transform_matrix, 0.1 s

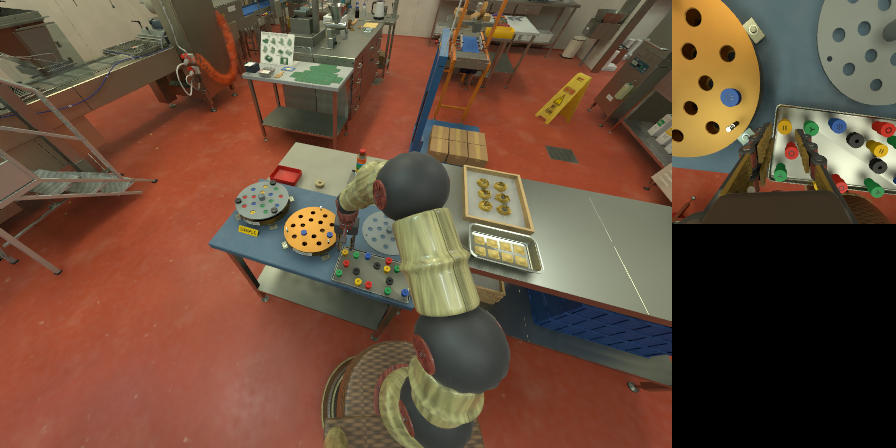R 575 137 933, 1 0 -100, -17 -99 0, 36. Camera 55 192 1761, 61 -2 -79, -2 -100 0
matrix: 0.985 -0.172 0.005 0.575 -0.172 -0.985 0.000 0.137 0.005 -0.001 -1.000 0.933; gripper: 0.036

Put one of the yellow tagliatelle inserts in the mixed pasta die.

matrix: 0.985 -0.172 0.006 0.574 -0.172 -0.985 -0.001 0.136 0.006 0.000 -1.000 0.930
